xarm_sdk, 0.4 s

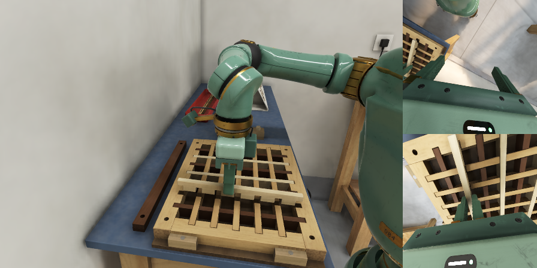R 517 -72 56, 0 0 -100, -34 -94 0, 11. L 356 206 221, 0 0 -100, 0 100 0, 110. Base. Camera 644 323 361, -16 -89 -42, -98 17 0
right.set_servo_cartesian([517.3, -72.0, 56.1, 179.9, -0.1, -19.9])
right.set_gripper_position(85)
left.set_servo_cartesian([356.3, 206.4, 220.9, -180.0, -0.1, -179.9])
left.set_gripper_position(850)
base.move(0.0, 0.0, 0.0)

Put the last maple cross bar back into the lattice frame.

right.set_servo_cartesian([517.3, -72.7, 54.6, 180.0, -0.1, -19.8])
right.set_gripper_position(0)
left.set_servo_cartesian([356.2, 206.4, 220.9, -179.9, -0.1, -179.9])
base.move(0.2, 0.1, 0.0)
